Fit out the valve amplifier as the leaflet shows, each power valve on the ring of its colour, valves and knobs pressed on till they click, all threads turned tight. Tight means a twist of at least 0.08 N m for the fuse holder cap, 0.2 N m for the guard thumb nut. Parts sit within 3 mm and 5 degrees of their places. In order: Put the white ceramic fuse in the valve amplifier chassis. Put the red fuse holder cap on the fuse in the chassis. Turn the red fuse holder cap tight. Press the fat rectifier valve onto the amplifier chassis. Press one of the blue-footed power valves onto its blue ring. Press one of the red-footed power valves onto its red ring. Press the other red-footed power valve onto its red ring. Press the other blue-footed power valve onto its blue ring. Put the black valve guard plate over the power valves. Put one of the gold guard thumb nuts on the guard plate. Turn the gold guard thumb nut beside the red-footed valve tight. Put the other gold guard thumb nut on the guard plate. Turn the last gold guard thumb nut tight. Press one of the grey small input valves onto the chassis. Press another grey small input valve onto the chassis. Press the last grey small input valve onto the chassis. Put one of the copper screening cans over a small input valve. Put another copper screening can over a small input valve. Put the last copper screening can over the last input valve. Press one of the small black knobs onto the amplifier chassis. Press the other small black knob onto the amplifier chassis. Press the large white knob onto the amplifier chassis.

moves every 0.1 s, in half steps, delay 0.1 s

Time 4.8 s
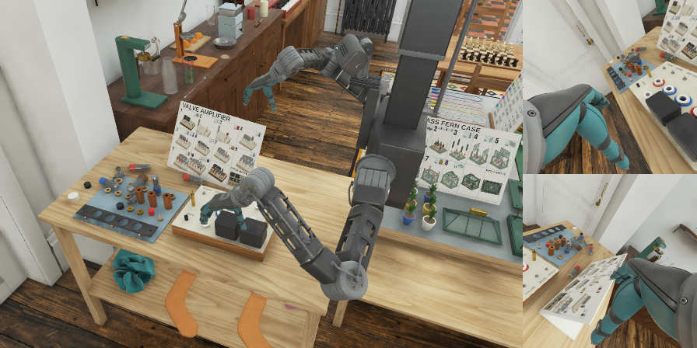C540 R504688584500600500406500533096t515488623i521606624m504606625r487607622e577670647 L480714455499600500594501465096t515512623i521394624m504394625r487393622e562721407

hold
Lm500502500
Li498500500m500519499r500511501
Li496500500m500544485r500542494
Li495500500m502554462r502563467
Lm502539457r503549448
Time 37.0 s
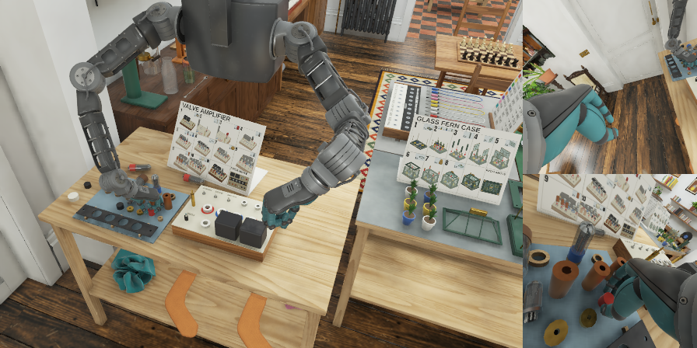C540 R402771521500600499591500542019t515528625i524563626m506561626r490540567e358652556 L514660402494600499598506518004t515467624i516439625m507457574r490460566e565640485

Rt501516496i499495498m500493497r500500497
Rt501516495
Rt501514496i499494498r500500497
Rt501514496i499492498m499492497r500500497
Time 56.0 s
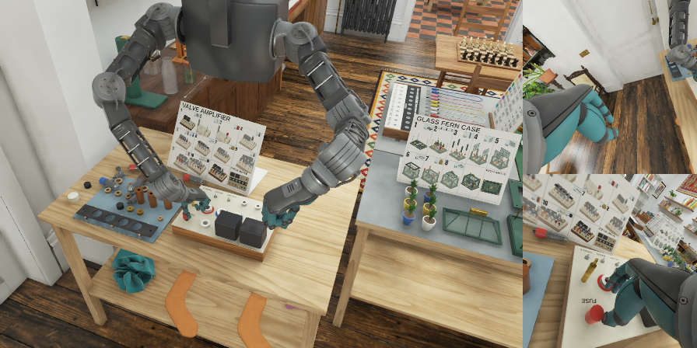C540 R447756506500600503576498565045t509515624i524574625m506575625r490540566e383650533 L514660402494600499598506518004t515467624i516439625m507457574r490460566e565640485

R489500497t506501501
R487500498t506503500
R486500499t506503500
R484500505t507503500
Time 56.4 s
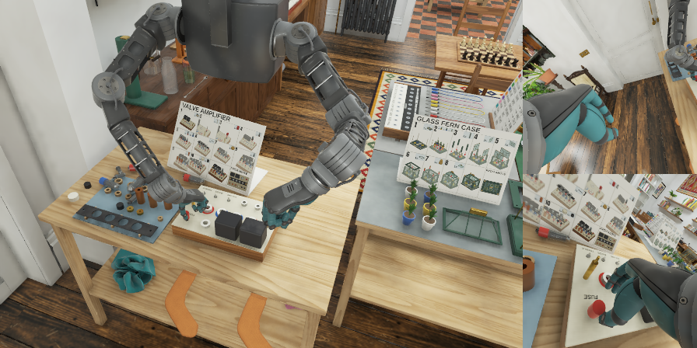C540 R446756505500600503576498565045t512514625i524574625m506575625r490540566e382650533 L514660402494600499598506518004t515467624i516439625m507457574r490460566e565640485

R488500507t506504500
R492500510t504506500
R493502511t504507499
R494502513t505508499
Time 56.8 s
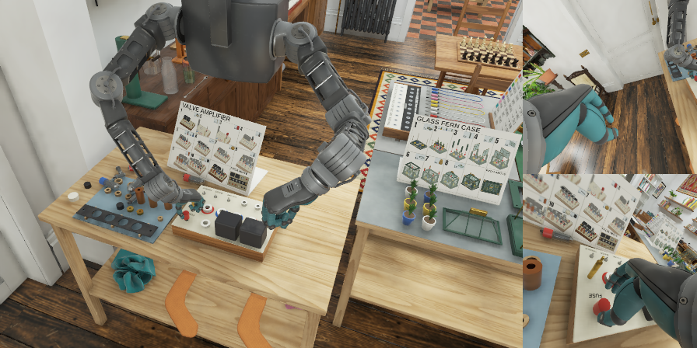C540 R443756505500600503576498565046t515514625i524574625m506575625r490540566e380650534 L514660402494600499598506518004t515467624i516439625m507457574r490460566e565640485

R497500515
R502500515t502508499
R504500514
R507500517t500509499e500494496
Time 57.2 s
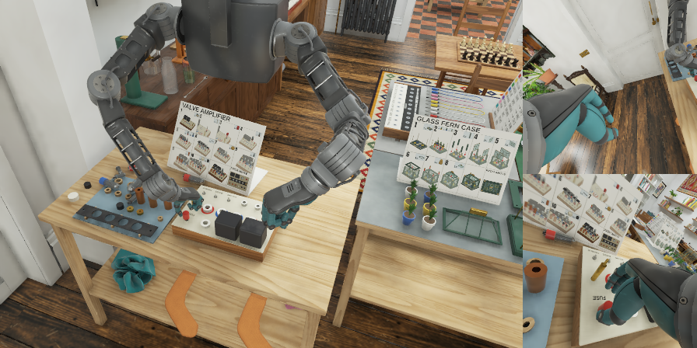C540 R441756507499600503576499565044t518516625i524574625m506575625r490540566e379649534 L514660402494600499598506518004t515467624i516439625m507457574r490460566e565640485

R511500514t498508499
R512498509t497507499
R513498506t495506499
R516500504
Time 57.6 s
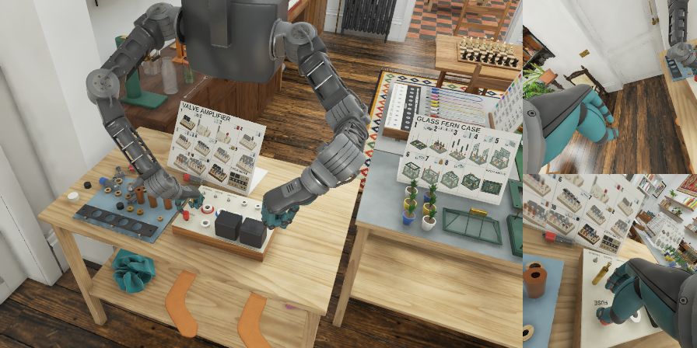C540 R442756510499600503576498565039t520520624i524574625m506575625r490540566e378648534 L514660402494600499598506518004t515467624i516439625m507457574r490460566e565640485

R517500501t494502500
R518500499t492500500
R518498494t491499500
R519498489t490499500
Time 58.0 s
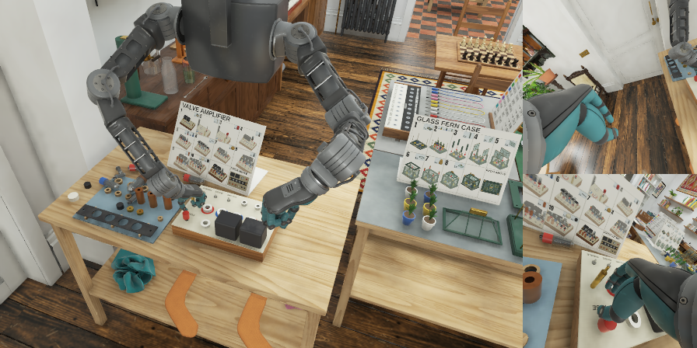C540 R444756512499600504576498565036t520523624i524574625m506575625r490540566e379649534 L514660402494600499598506518004t515467624i516439625m507457574r490460566e565640485

R521498485t489499500
R502500496500500500500t488496500
Rt487494500
Rt491491500
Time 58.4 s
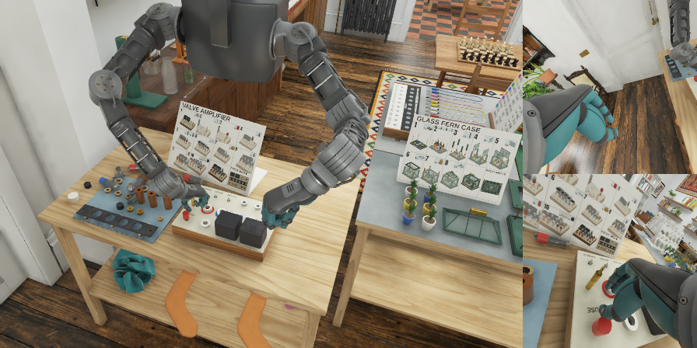C540 R446756512499600504576498564033t515527624i524574625m506575625r490540566e380649533 L514660402494600499598506518004t515467624i516439625m507457574r490460566e565640485

Rt495489501
Rt497488501
Rt498486501
Ri500499500m500499500
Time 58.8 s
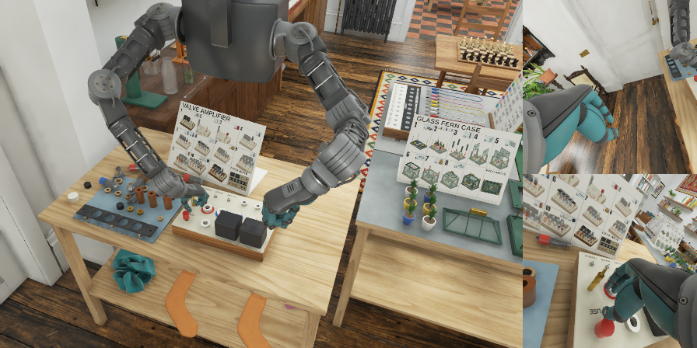C540 R446756512499600504576498565033t511526624i524574625m506575625r490540566e379649534 L514660402494600499598506518004t515467624i516439625m507457574r490460566e565640485

R500496493t499483501i500501500m500501500
R504488495t499482500
R502476492t500482500
R496468486t499485500
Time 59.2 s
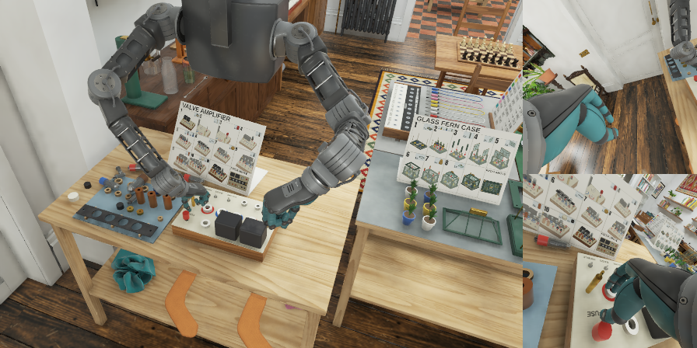C540 R447754513499600504576498565042t513518624i524575625m506576625r490540566e379648533 L514660402494600499598506518004t515467624i516439625m507457574r490460566e565640485

R482472473t499487500
R468486461t500490500
R467502459t502506500
R472516468t502511500
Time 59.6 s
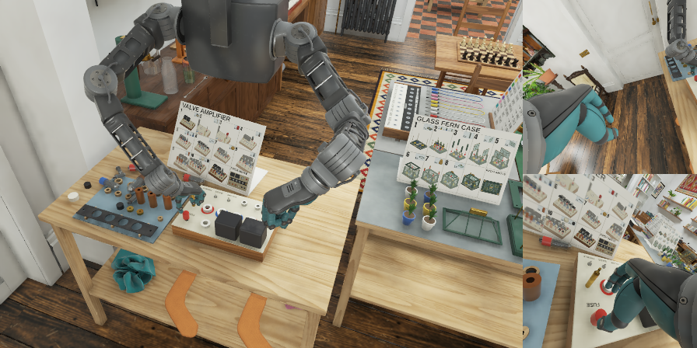C540 R442750507499600504576498565055t513506624i524575625m506576625r490540566e377645533 L514660402494600499598506518004t515467624i516439625m507457574r490460566e565640485

R483522480t502510500
R493526492
R499522498
hold
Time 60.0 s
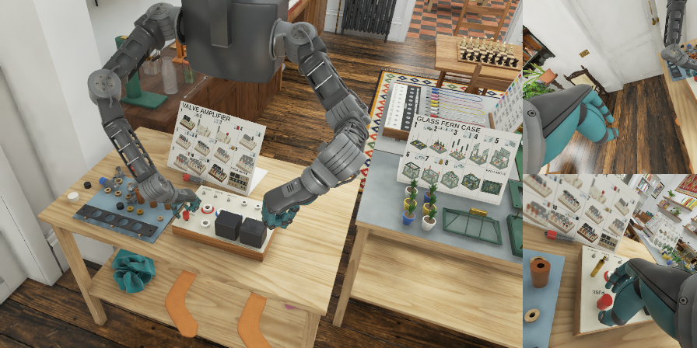C540 R439755503499600504576498565044t515517624i524575625m506576625r490540566e380648533 L514660402494600499598506518004t515467624i516439625m507457574r490460566e565640485

Rt500501500
hold
Ri500499500m500499500
R500502500t500505500i500495500m500495500
R500504500499498498500
Rt500504500i500495500m500495500
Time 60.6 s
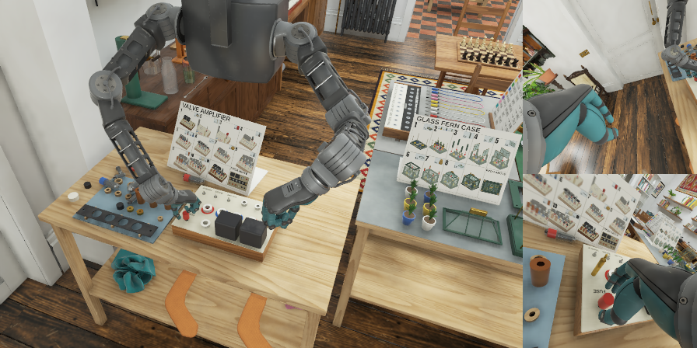C540 R439756503499600504576498565040t515519624i524574625m506574625r490540566e380649533 L514660402494600499598506518004t515467624i516439625m507457574r490460566e565640485

Rt500504500i500495500m500495500
Rt500504500i500495500m500495500
Rt500504500i500495500m500495500
Rt500504500i500495500m500495500
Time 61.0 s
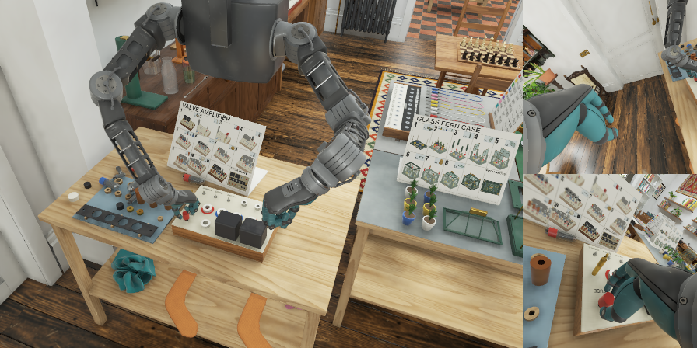C540 R439756503500600503576498565028t515524624i524567625m506567625r490540566e380650534 L514660402494600499598506518004t515467624i516439625m507457574r490460566e565640485

Rt500504500i500495500m500495500
Rt500504500i500495500m500495500
Rt500499500m500495500
Rt500506499i499498499m500498499
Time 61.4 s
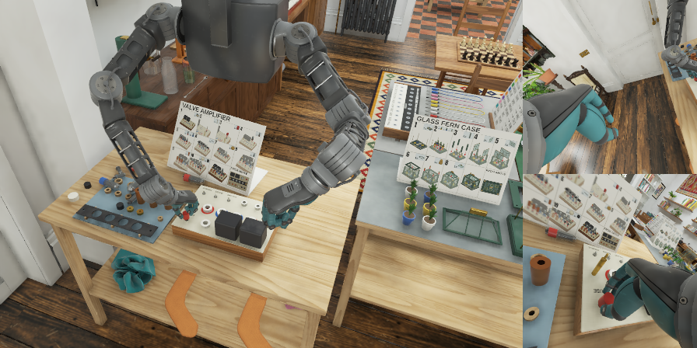C540 R440756503500600503576498565019t515527625i524561626m506561626r490540566e380650534 L514660402494600499598506518004t515467624i516439625m507457574r490460566e565640485

Rt501514496i499495498m500496497r500501498
Rt502521494i498492497m500493496r500500497
Rt502519494r500500497
Ri498490496m499490496r500500497
R500500500500508500500r500500497
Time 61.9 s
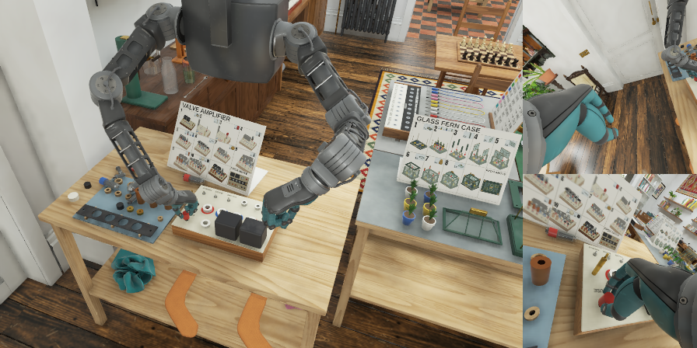C540 R439756503500600503576498565017t515529624i524561625m507561625r490540563e380650534 L514660402494600499598506518004t515467624i516439625m507457574r490460566e565640485

R500500500500518500500i499490497r500500497
R500500500498524501500
R501500497498528501500t501516496i499493498m500492497r500501497
R501500497500528500500t502513497i498495499m500493498
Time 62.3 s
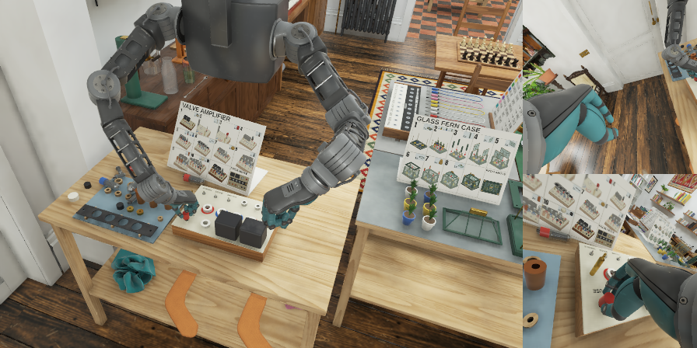C540 R439756504500600503582498557016t514529624i524560625m506561625r490540559e378650535 L514660402494600499598506518004t515467624i516439625m507457574r490460566e565640485

R501500497500528500500t503515496i498494498m500492497
R501500497500528500500t504517495i498493498m500491496r500501499
R501500497498528501500t505518494i498492497m500489495
R499500498499528503500r500501499
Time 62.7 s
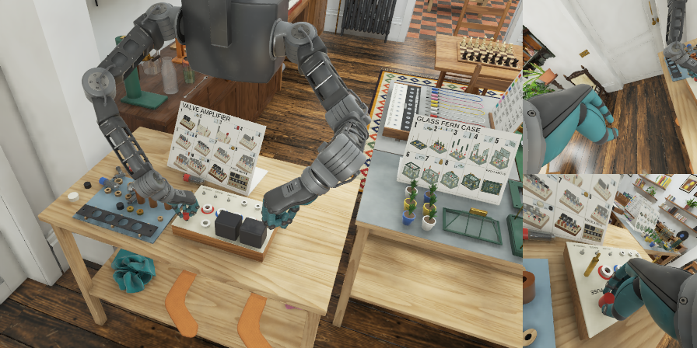C540 R439756503500600503592498539016t513529624i524560625m506562626r490542557e374649538 L514660402494600499598506518004t515467624i516439625m507457574r490460566e565640485

R499500498501528502500
R499500498500528500500
R499500498498528501500
R501500497498524501500t507518494
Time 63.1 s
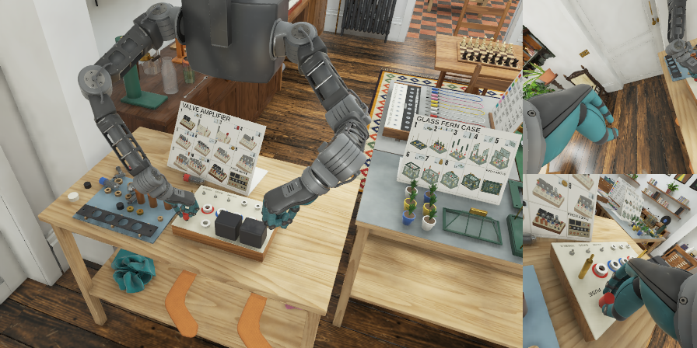C540 R439756504500600504598499520016t512530624i524559625m507562626r490543556e370648540 L514660402494600499598506518004t515467624i516439625m507457574r490460566e565640485

R499500498500516500500
R499500498500512500500
R499500498500510500500t509518494
R499500498498510501500
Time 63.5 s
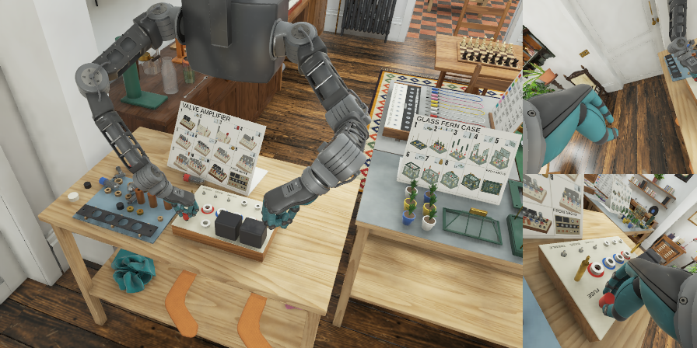C540 R440756504500600503600499507016t512530624i524559625m507562625r490543556e368647541 L514660402494600499598506518004t515467624i516439625m507457574r490460566e565640485

R499500498498510501500
R499500498500498500500
hold
Rt510518495m498488495
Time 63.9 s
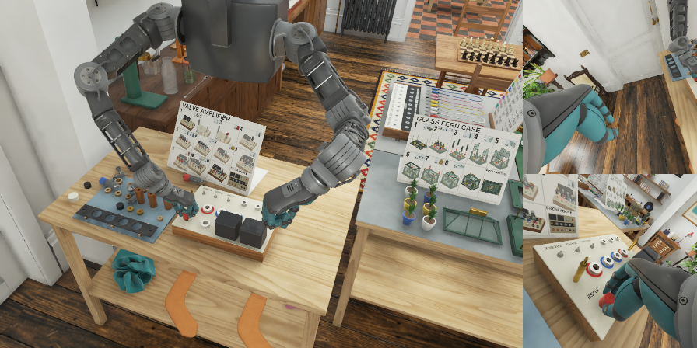C540 R439756504500600503600499504016t512530624i524559625m507562625r490543556e367646541 L514660402494600499598506518004t515467624i516439625m507457574r490460566e565640485

hold
hold
Rt507515496i499494498m500492496
R500500500500502500500t502505499i499497499m500497499
Rt499499500i500501500m500501500
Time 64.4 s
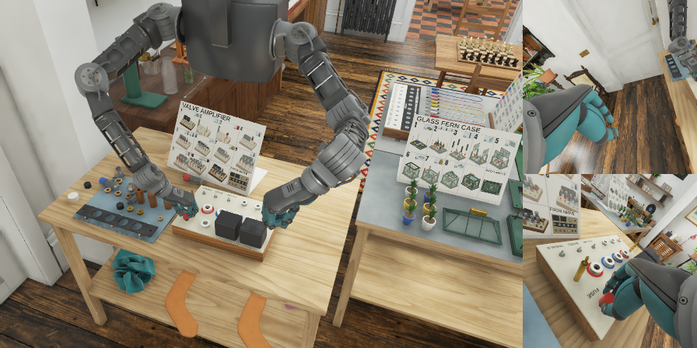C540 R439756504500600503600499505015t514530624i524560625m505561625r490543556e368646541 L514660402494600499598506518004t515467624i516439625m507457574r490460566e565640485

Rt499497500i500503500m500503500
Rt500495500i500505500m500505500
Rt501493500i500510500m501509500r500499504
Rt501496500i499509500m501507500r500498506
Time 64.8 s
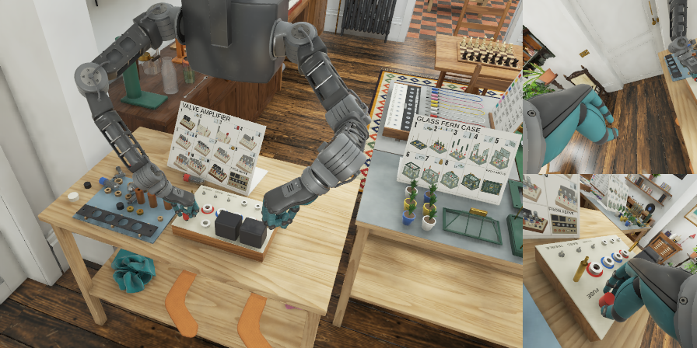C540 R439756503500600503600499505025t513525624i524564625m505566625r490542556e367646541 L514660402494600499598506518004t515467624i516439625m507457574r490460566e565640485

Rt501499500i499505500m501503500r500498506
Rr500499505
Rr500500504
hold
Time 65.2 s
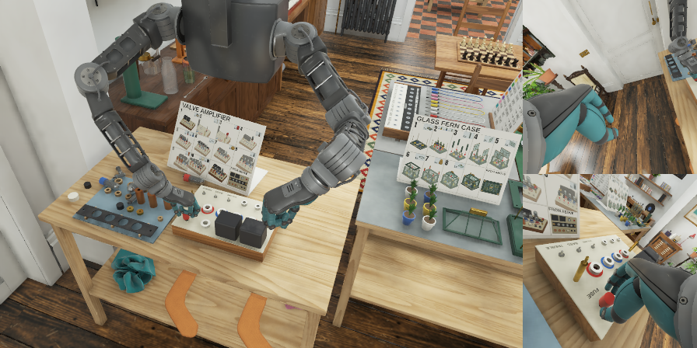C540 R439756504500600503600499505033t514523624i523571625m506571625r490540564e367646541 L514660402494600499598506518004t515467624i516439625m507457574r490460566e565640485

hold
R499494503t500489500i500510500m500511500r500500501
R497486506497500499500
R495470508
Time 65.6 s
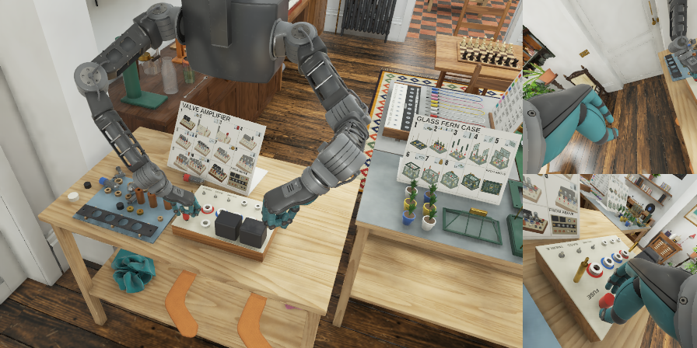C540 R439755504501600503600499505044t515517624i523577625m506577626r490540566e367646541 L514660402494600499598506518004t515467624i516439625m507457574r490460566e565640485

R492456510500502500500
R480448517502504499500
R462450530502506499500
R438464548504510500500
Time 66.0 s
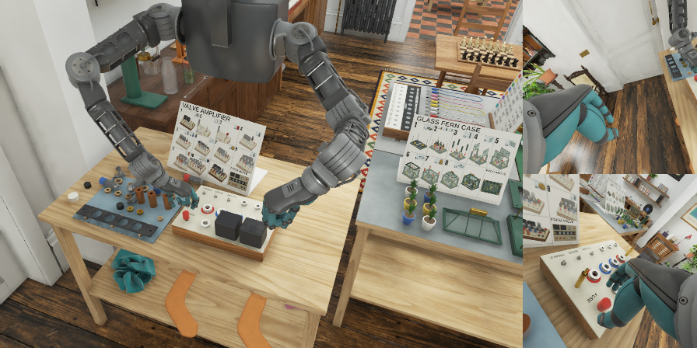C540 R436746507501600502600499503054t514512624i523581625m506582625r490540566e362639543 L514660402494600499598506518004t515467624i516439625m507457574r490460566e565640485

R421480563507516500500
R408494576507518500500e431488599
R402502581506518499500e433508626
R398506583506518499500e442506634
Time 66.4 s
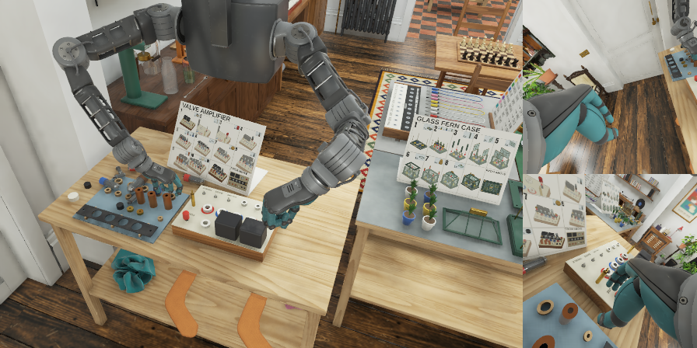C540 R419742520501600506600499491054t514512624i523581625m506582625r490540566e349632557 L514660402494600499598506518004t515467624i516439625m507457574r490460566e565640485

R397506582506520499500
R398504579506520499500e469492625
R399506581506518499500e480490619
R401510580505518501500
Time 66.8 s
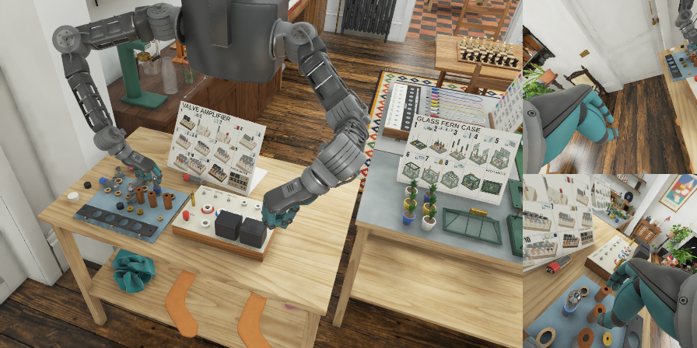C540 R398743537504599509597498477054t514512624i523581625m506582625r490540566e339632585 L514660402494600499598506518004t515467624i516439625m507457574r490460566e565640485

R407514571504518500500
R423526559504514500500
R443542545504510500500
R465554528503506501500
